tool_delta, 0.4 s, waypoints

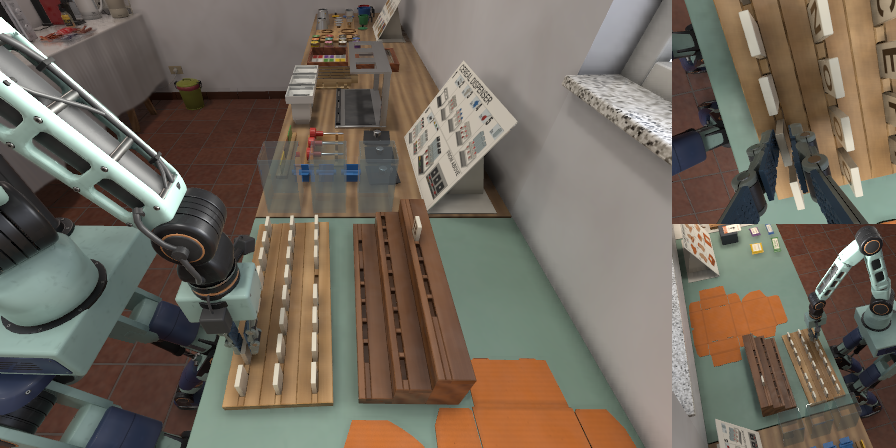R -166 524 257, 0 100 0, 100 0 4, 15. Base. Camera 580, -1 69 73, 100 2 0

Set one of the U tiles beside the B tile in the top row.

R500500500500500500485 B500500500
